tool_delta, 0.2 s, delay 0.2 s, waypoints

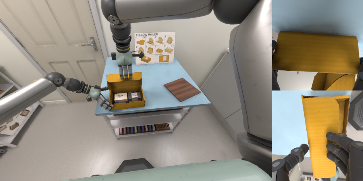R -58 321 434, -1 99 15, 14 15 -98, 35, tips 0 -27 145, 23 26 147, 0 25 147, -23 25 146. L -169 500 400, 78 62 11, -14 0 99, 126, tips 0 88 137, 23 -83 141, 0 -87 138, -23 -84 141. Base. Head -6 47. Camera 549, 0 73 68, 100 0 0

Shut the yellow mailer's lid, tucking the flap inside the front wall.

R495537545504500501501t500500500i500500500m500501500r500500500 L500499501500501500500t500493504i500504502m500502502r500503502
